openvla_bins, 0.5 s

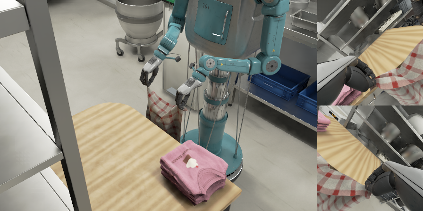R -48 -108 1608, -11 83 55, -79 26 -56, 0, tips 15 46 122, 20 54 124, 4 55 124. L 106 -1 1477, -11 84 54, 74 -29 61, 0, tips 16 -42 123, 22 -57 125, 4 -56 125. Base. Camera 1848, 0 -78 -62

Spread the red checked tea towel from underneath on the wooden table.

128 102 107 128 128 128 0 128 128 128 128 128 128 128 128 128 128 101 106 128 128 128 0 128 128 128 128 128 128 128 128 128 128 128 128
